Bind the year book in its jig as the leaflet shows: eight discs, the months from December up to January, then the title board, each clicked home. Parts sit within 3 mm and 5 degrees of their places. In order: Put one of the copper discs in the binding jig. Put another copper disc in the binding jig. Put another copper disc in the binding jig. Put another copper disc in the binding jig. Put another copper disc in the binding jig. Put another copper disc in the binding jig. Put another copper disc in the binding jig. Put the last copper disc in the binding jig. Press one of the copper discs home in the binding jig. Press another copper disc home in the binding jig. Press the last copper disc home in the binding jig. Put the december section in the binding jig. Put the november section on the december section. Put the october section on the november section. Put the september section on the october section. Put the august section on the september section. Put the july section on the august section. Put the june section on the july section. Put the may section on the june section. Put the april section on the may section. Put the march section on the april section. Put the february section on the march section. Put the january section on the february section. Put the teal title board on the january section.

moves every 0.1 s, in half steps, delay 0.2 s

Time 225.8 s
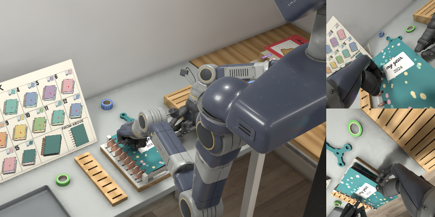C538 R516788593429541443533591525007t515536624i524559625m506559625r490543556l478542551e616722594 L486793572500600501558501419000t521456580i518455624m506456575r490460566l478462560e532756479

R530426514516468487500r500499504l500499504e497444529 L501508496
R552430519516470490500r500499507l501499506e523450526 L502496494
R572434520515474491500i499500500e544456523 L502480494i499496501
R582438520516476490500r500499504l501499504e552454519 L499458492
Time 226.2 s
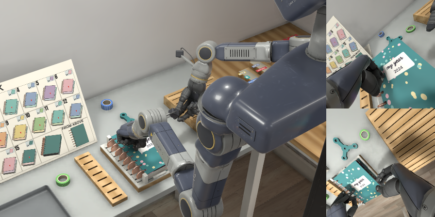C538 R524773597448554434533584543008t515536624i524559625m506559625r490541561l478540555e618710600 L486793572500600501558500419000t521456580i518455624m506456575r490460566l478462560e532756479

R584440520518476491500r500500502l500500502e551450516 L493442484i500498501
R583438519515476491500l500500501 L488442470
R582438520515476491500 L486448457
R580440519516474490500 L482450452i499499500
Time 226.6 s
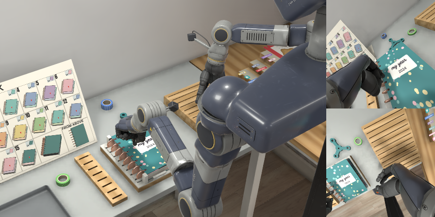C538 R543759602464566434529575559008t515536624i524559625m506559625r490540566l479539559e631699603 L485782568500600501558501419000t521456580i518454624m506456575r490460566l478462560e532756479

R574444517515476491500 L482450452
R546466509508486494500e527470499 L482452452
Re504484501 L485454455i500498501
R500500497500500500500 L490472471i500498501
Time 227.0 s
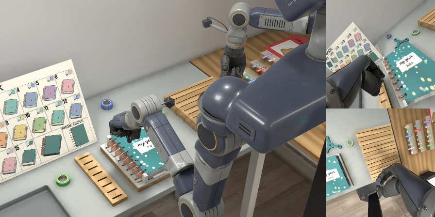C538 R559749606478574437524567571008t515536624i524559625m506559625r490540566l479539559e641690603 L481771558500600501558501419000t521456580i518455624m506456575r490460566l478462560e532756478

hold
R498498499
hold
hold
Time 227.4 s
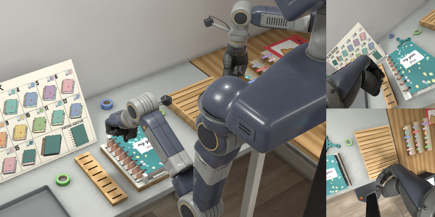C538 R559749606478574437524567570008t515536624i524559625m506559625r490540566l479539559e641690603 L479767555500600500558500419000t521456580i518453624m506456575r490460566l478462560e532756478

hold
hold
hold
hold
